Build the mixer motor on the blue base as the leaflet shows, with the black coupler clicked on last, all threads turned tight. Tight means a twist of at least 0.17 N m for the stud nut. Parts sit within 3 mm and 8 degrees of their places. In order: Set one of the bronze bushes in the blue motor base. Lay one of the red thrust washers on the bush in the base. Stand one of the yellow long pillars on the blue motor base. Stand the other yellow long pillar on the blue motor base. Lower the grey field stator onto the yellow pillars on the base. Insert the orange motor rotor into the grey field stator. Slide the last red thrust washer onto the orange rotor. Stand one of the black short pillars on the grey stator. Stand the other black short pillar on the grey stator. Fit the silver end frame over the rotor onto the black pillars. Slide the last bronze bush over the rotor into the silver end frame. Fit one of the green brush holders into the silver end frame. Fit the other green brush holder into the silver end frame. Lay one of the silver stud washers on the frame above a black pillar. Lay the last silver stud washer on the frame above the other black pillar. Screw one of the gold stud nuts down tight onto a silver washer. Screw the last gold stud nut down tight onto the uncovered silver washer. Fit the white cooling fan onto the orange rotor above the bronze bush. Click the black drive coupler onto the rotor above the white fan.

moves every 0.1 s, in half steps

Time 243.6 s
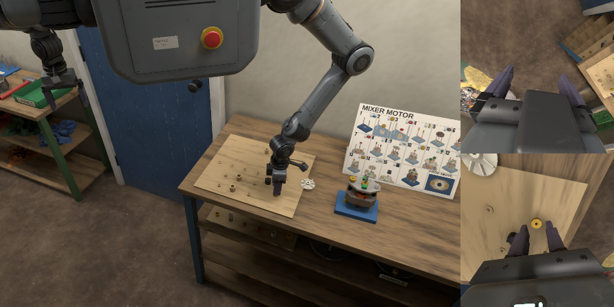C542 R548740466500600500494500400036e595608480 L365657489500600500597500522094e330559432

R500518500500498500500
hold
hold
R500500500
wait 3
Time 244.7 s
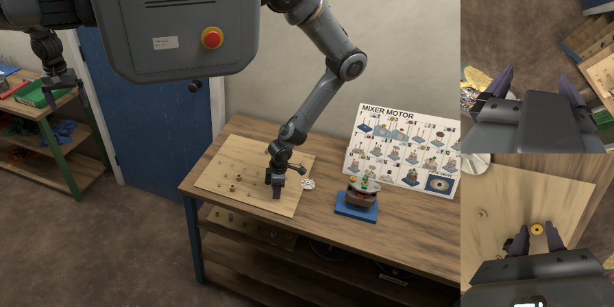C542 R548746467501600498493498400036e591612480 L365657489500600500597500522094e330559432

R502512501500500500500
hold
R500500500500498500500
hold
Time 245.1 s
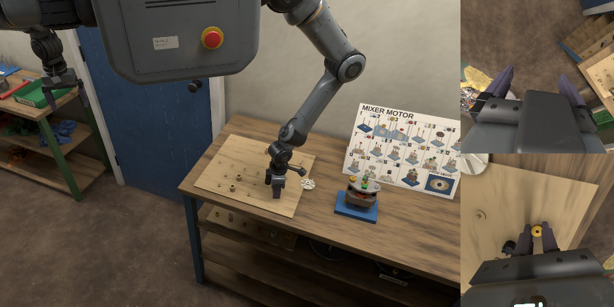C542 R548747467501600498494498400022e590613479 L365657489500600500597500522094e330559432

R500500500
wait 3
R500484500
R500464500500498500500
R506436500500492500500
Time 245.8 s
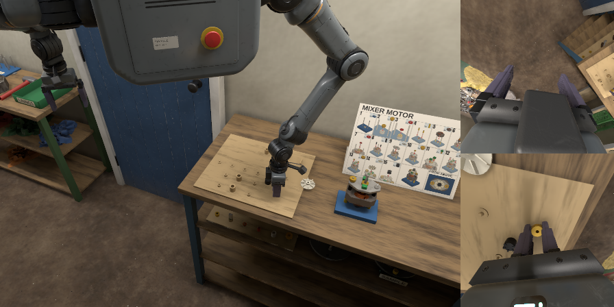C542 R548743467501600498494498400022e593611480 L365657489500600500597500522094e330559432

R512408498500484500500
R526390495500466500500
R541384491499446502500
R563388485499430502500
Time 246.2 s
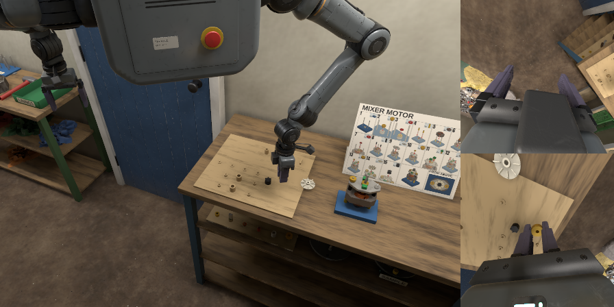C542 R553720466501600498520498402022e606593482 L365657489500600500597500522094e330559432

R579402481499420502500
R591426479499416502500
R600448476499414502500
R608468475501412503500
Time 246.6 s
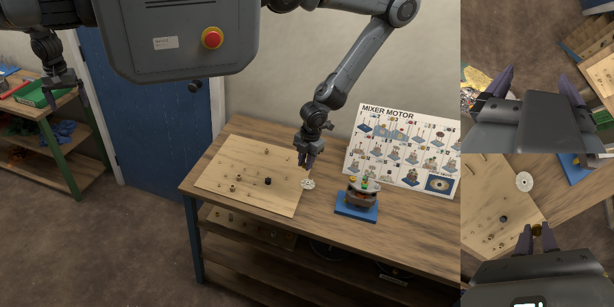C542 R573703461501600499574498433022e616570478 L365657489500600500597500522094e330559432

R612482475501412503500
R616492474500414500500
R618496475500412500500
R616498474500412500500
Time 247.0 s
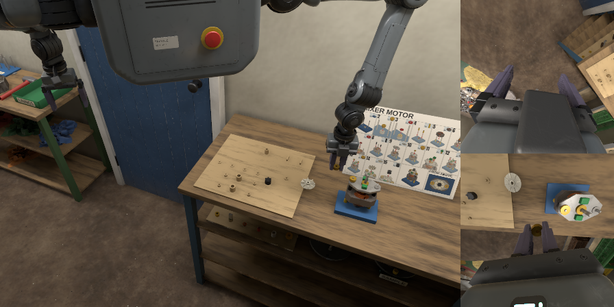C542 R599700455500600499600499494022e618559474 L365657489500600500597500522094e330559432

R616500474502414501500
R616500474502414501500
R609502476500418500500
R591514479500432500500
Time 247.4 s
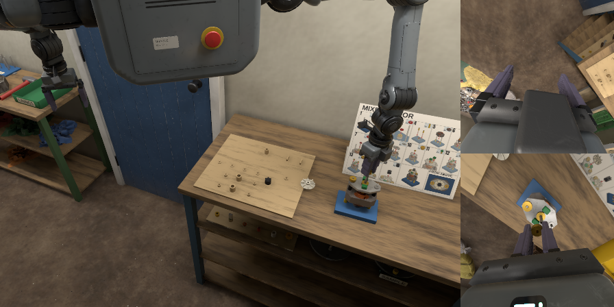C542 R624701449500600500583500556022e618560473 L365657489500600500597500522094e330559432

R567526484500448500500
R536534491501470498500
R514532497501490498500
R503520499
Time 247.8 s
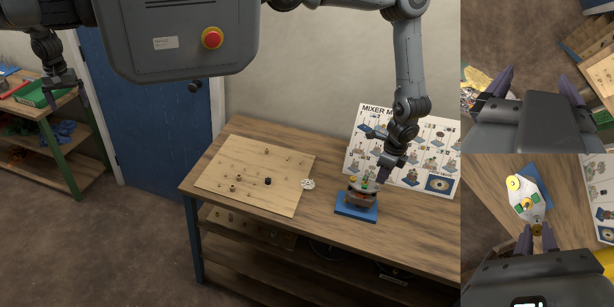C542 R634707447500600500566500575022e617569473 L365657489500600500597500522094e330559432

R499506502500500500500
hold
hold
hold
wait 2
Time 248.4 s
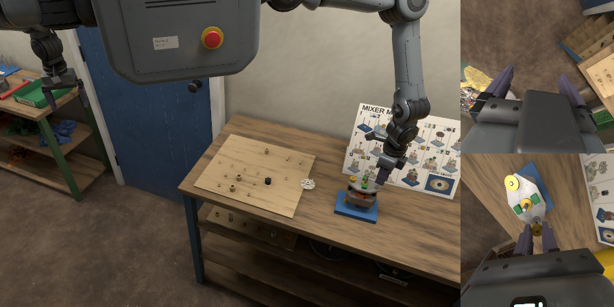C542 R634708447500600500566500575022e617569473 L365657489500600500597500522094e330559432

R499508502500472500500
R496516505500444500500e494520508
R494522504502436501500
R496524505502440501500
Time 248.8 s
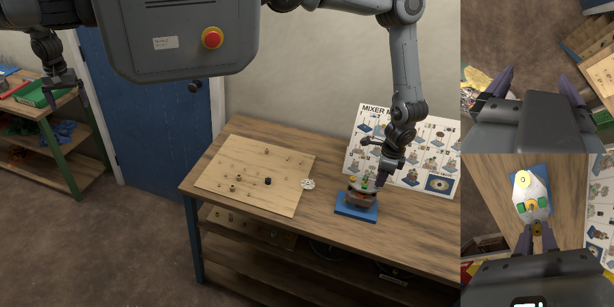C542 R633711448499600501537499593022e616573474 L365657489500600500597500522094e330559432

R499520497500464500500
R499524497
hold
hold
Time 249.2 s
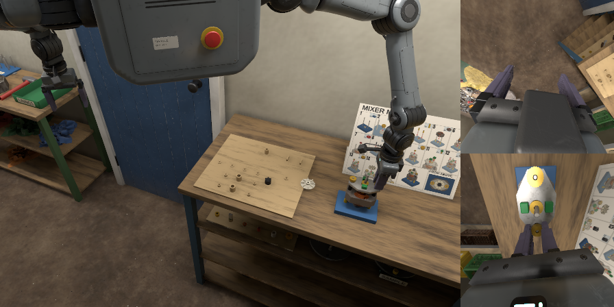C542 R633715448499600501522499598021e615577474 L365657489500600500597500522094e330559432

hold
R500502500500548500500
R500502500498598499500
R500502500498614499500
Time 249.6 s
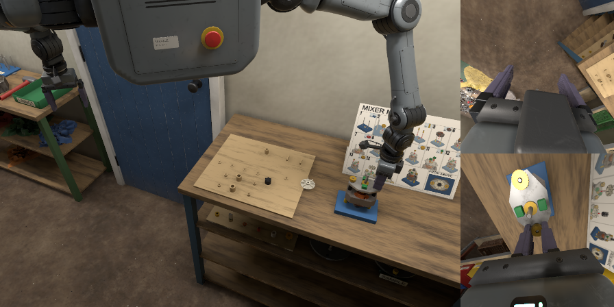C542 R633715448500600501555500584020e615576473 L365657489500600500597500522094e330559432

R500502500500616500500
R500502500500616500500
R500502500500616500500
R502502501500618500500
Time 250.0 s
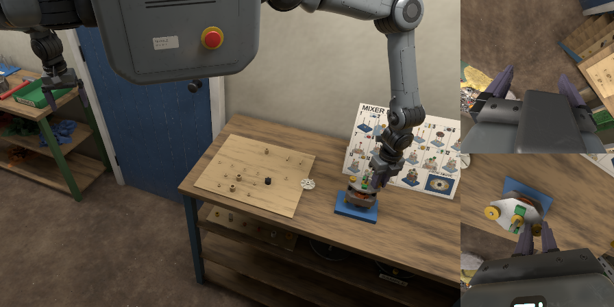C542 R633715448500600501599500512020e616576472 L365657489500600500597500522094e330559432

R502502501500618500500
R502502501500616500500
R502502501498616499500
R502502501498616499500
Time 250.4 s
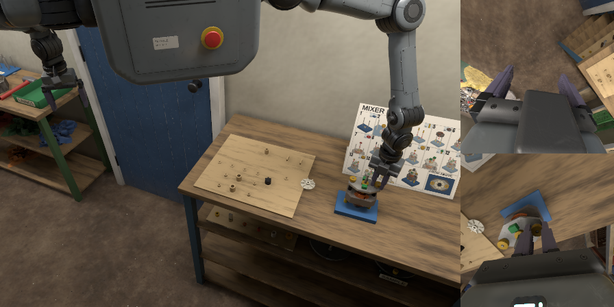C542 R633715448501600500572500431020e616575471 L365657489500600500597500522094e330559432

R502502501501616498500
R502502501501618498500
R502502501498618499500e499500502
R502502501498616499500
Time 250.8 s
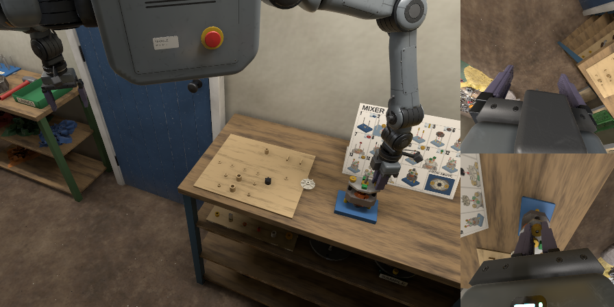C542 R633715448501600499492499400020e616574470 L365657489500600500597500522094e330559432

R502502501500616500500
R503502499500616500500
R503502499500616500500
R503502499500616500500
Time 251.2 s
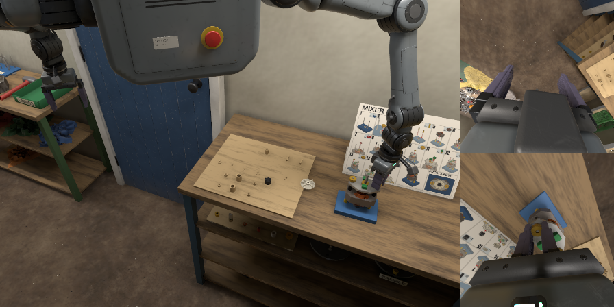C542 R633715448500600499418500442020e616574469 L365657489500600500597500522094e330559432

R503502499498616499500
R503502499500616500500
R503502499500616500500
R503502499500618500500e500504500
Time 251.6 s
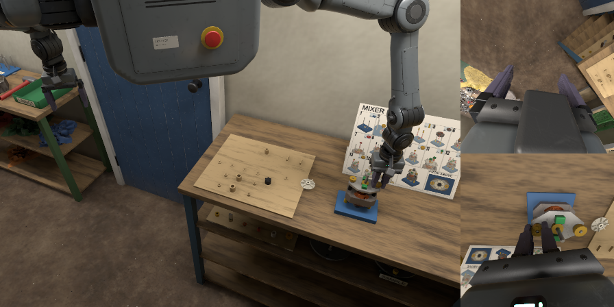C542 R633715448499600500404499526020e617574468 L365657489500600500597500522094e330559432

R503502499500608500510
R501502498500568500509
hold
hold
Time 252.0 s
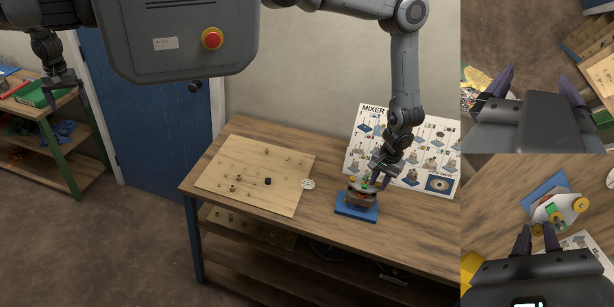C542 R633715448499600500429500571030e617574468 L365657489500600500597500522094e330559432

hold
hold
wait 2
R502500501500452500500
R502500501500402500500
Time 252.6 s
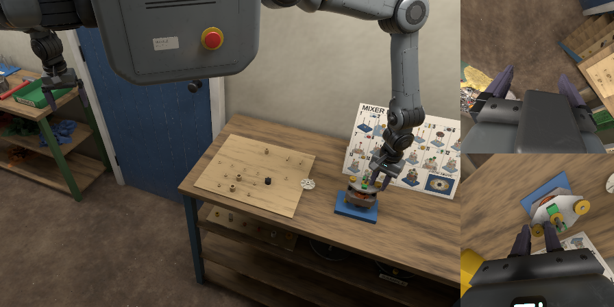C542 R633715448499600500419499559029e617574468 L365657489500600500597500522094e330559432

R500500500500386500500
R499500502500386500500
R500500500500386500500
R500500500500386500500
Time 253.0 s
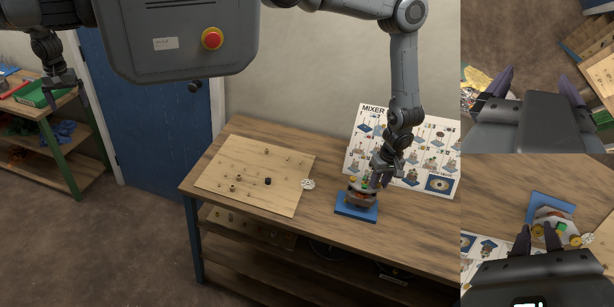C542 R633715448499600499403499476029e617574469 L365657489500600500597500522094e330559432

R500500500498384499500
R500500500500384500500
R500500500500386500500
R500500500500386500500
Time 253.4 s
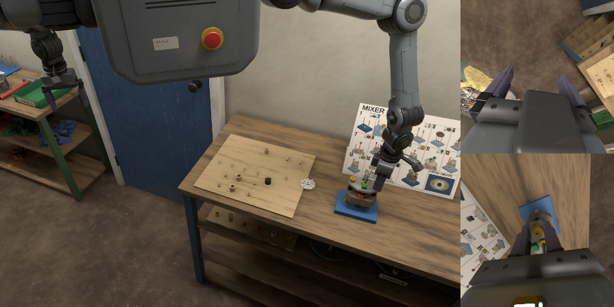C542 R633715448500600499457499409029e616574470 L365657489500600500597500522094e330559432

R499500502500386500500
R500500500500384500500e496504509
R500500500500384500500
R499500502500386500500
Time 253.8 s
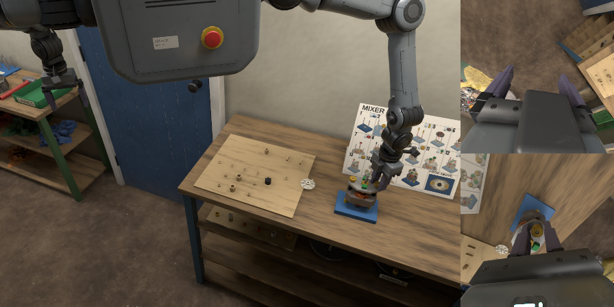C542 R633715448501600500544499410029e616575471 L365657489500600500597500522094e330559432

R499500497500386500500
R500500500500386500500
R500500500500386500500
R500500500500384500500
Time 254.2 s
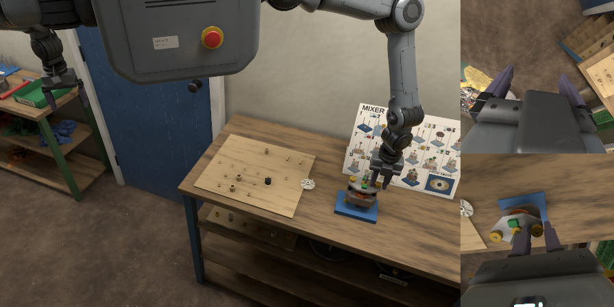C542 R633715448501600500597499476029e616575472 L365657489500600500597500522094e330559432

R498500499500384500500
R500502500499386502500
R500500500499386502500
R500500500500386500500e496506509
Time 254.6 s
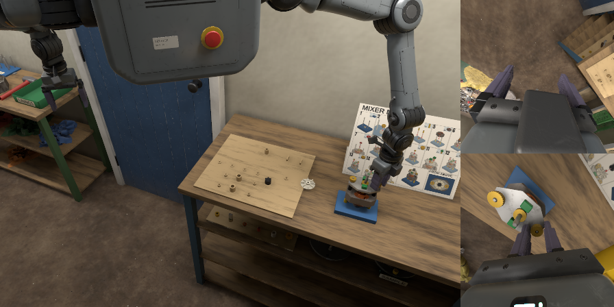C542 R633715448500600501580500560029e615576472 L365657489500600500597500522094e330559432

R500500500500386500500
R499500502502396501484
R503500499500436500500
R501500498500476500500
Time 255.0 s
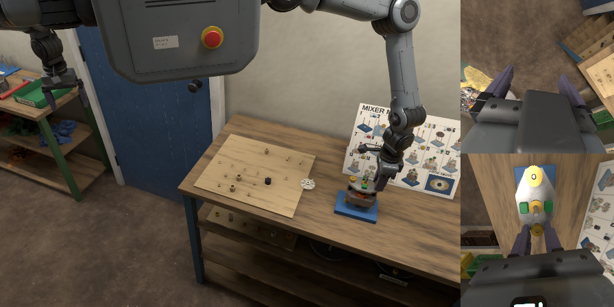C542 R633715448499600501521499598028e615577474 L365657489500600500597500522094e330559432

R499500502500494500500
hold
hold
hold
hold
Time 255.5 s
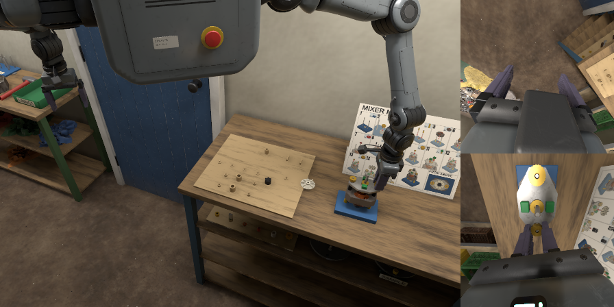C542 R633715448500600501518500598021e615577474 L365657489500600500597500522094e330559432

R498500499500550500500
R498500499500598500500
R498500499500614500500
R499500502500614500500
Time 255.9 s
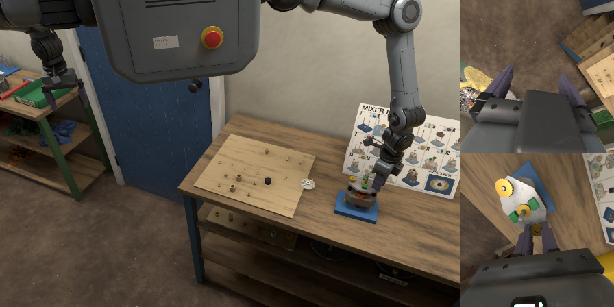C542 R633715448500600501578499563021e615577473 L365657489500600500597500522094e330559432

R499500502500614500500
R499500502500616500500
R501500503500616500500
R501500503500616500500
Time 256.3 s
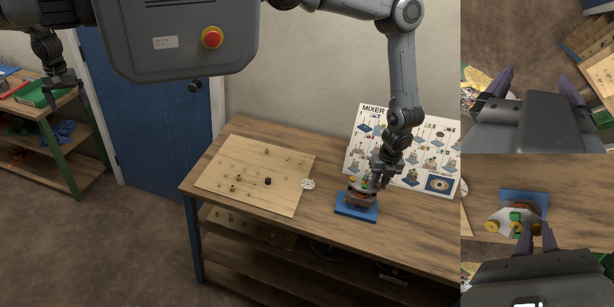C542 R633715448501600500598500480021e616576471 L365657489500600500597500522094e330559432

R501500503500614500500e500500504
R501500503501614498500
R504500502501616498500
R504500502500614500500
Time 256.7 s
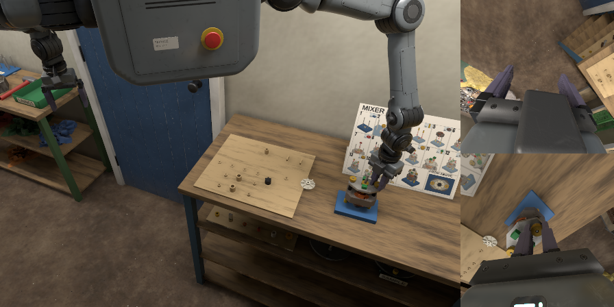C542 R632715448501600500546500411021e616575471 L365657489500600500597500522094e330560431

R504500502500614500500
R504500500500616500500
R504500500498616499500
R504500500498614499500
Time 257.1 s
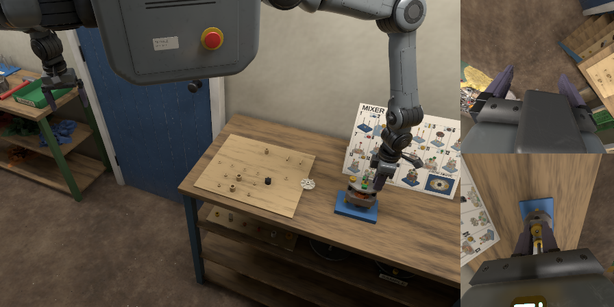C542 R632715448500600499460500408021e616575470 L365657489500600500597500522094e330559432

R505500498498614499500
R505500498498614499500
R503500497498616499500
R503500497498616499500
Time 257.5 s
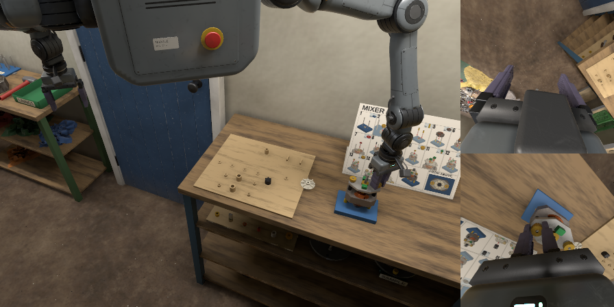C542 R633715448500600499404499473021e617574469 L365657489500600500597500522094e330560432

R503500497498616499500
R502500496500614500500
R502500496500614500500
R502500496500606500510
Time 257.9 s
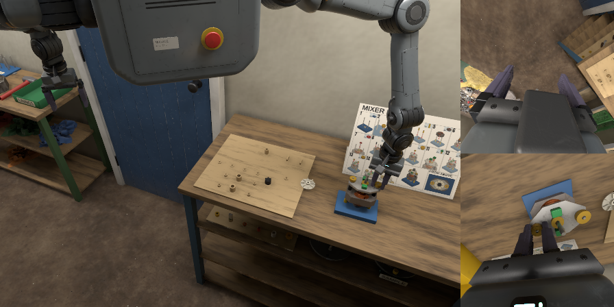C542 R633715448499600500417499556021e617574468 L365657489500600500597500522094e330560432

R500500496499566502508
R499500497499522502500
R499500497500504500500
hold
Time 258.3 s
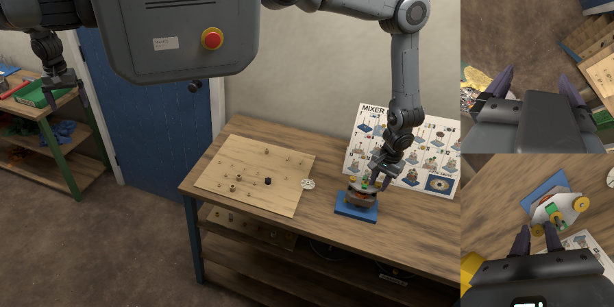C542 R633715448499600500430499571029e617574467 L365657489500600500597500522094e330559432

R500500500
hold
hold
R500500500500450500500
R500500500500402500500
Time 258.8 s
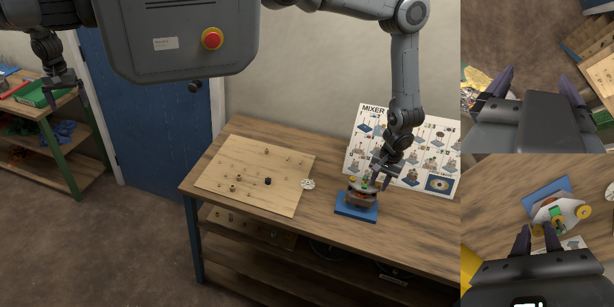C542 R633715448499600500414499550029e617574467 L365657489500600500597500522094e330559432

R499500502500386500500e497504512
R500500500500386500500
R501500503500386500500
R501500498500384500500
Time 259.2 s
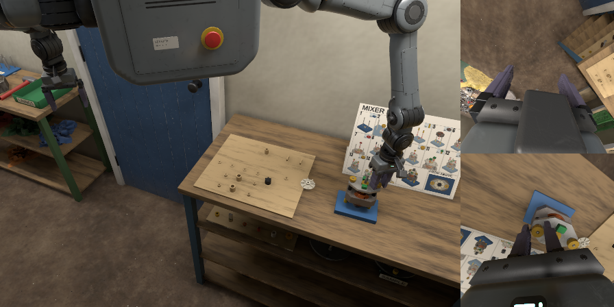C542 R633715448500600499406499466029e616575469 L365657489500600500597500522094e330559432

R500500500500384500500
R499500502500386500500
R499500502500386500500
R500500500500386500500
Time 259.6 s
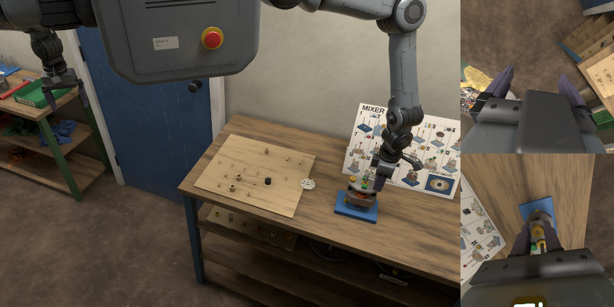C542 R633715448500600499467499406029e616575470 L365657489500600500597500522094e330559432

R500500500500386500500
R500500500500384500500
R500500500500384500500
R500500500500386500500
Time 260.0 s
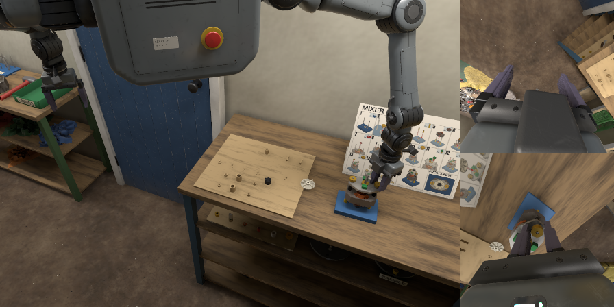C542 R633715448501600499553499415029e616575471 L365657489500600500597500522094e330559432

R500500500500386500500
R500500500502384501500e496506509
R500500500500386500500
R499502502500386500500
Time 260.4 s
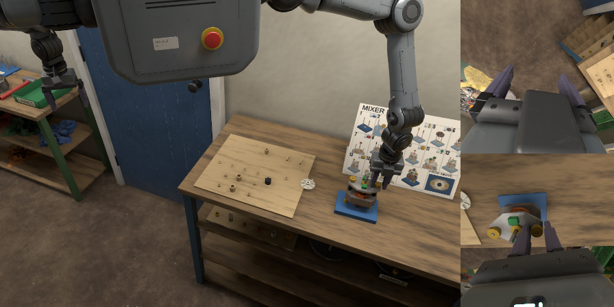C542 R633715448501600501599499486029e616576472 L365657489500600500597500522094e330559432

R498500499500386500500
R499500497500384500500
R500500500500386500500
R500500500500386500500
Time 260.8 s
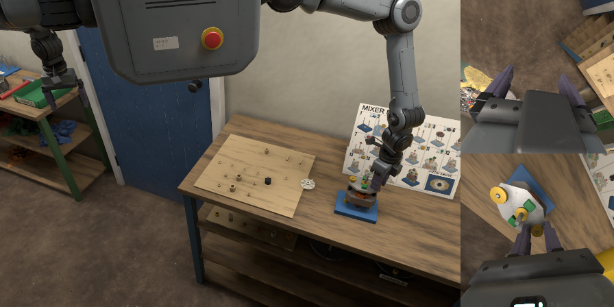C542 R633715448500600501573499568029e615577473 L365657489500600500597500522094e330559432

R500500500500388500500
R502500501500396500484
R502500501500434500500
R500500500500476500500
